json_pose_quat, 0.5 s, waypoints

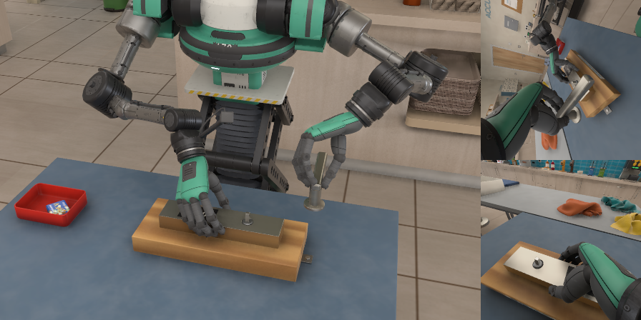R 554 121 68, -1 51 -86, 100 3 1, 53, tips 16 13 124, 21 80 126, 4 81 125, -12 80 121, -28 80 109. L 541 303 189, 49 0 -87, -2 100 -1, 14, tips 16 -33 124, 20 -61 125, 4 -62 126, -12 -51 120, -28 -57 109. Base. Camera 1385 382 752, -82 -22 -53, -27 96 1
{"right": {"position": [0.554, 0.121, 0.068], "rotation": [0.186, -0.670, -0.694, -0.188], "gripper": 0.053, "thumb": [0.016, 0.013, 0.124], "index": [0.021, 0.080, 0.126], "middle": [0.004, 0.081, 0.125], "ring": [-0.012, 0.080, 0.121], "little": [-0.028, 0.080, 0.109]}, "left": {"position": [0.541, 0.303, 0.189], "rotation": [0.256, -0.009, 0.967, -0.004], "gripper": 0.014, "thumb": [0.016, -0.033, 0.124], "index": [0.020, -0.061, 0.125], "middle": [0.004, -0.062, 0.126], "ring": [-0.012, -0.051, 0.120], "little": [-0.028, -0.057, 0.109]}, "base": [0.000, 0.000, 0.000]}

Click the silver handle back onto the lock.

{"right": {"position": [0.553, 0.120, 0.069], "rotation": [0.185, -0.670, -0.693, -0.188], "gripper": 0.068, "thumb": [0.016, 0.004, 0.124], "index": [0.021, 0.090, 0.126], "middle": [0.004, 0.090, 0.125], "ring": [-0.013, 0.090, 0.121], "little": [-0.028, 0.089, 0.109]}, "left": {"position": [0.540, 0.303, 0.189], "gripper": 0.000, "thumb": [0.019, -0.064, 0.110], "index": [0.020, -0.041, 0.117], "middle": [0.004, -0.049, 0.121]}}
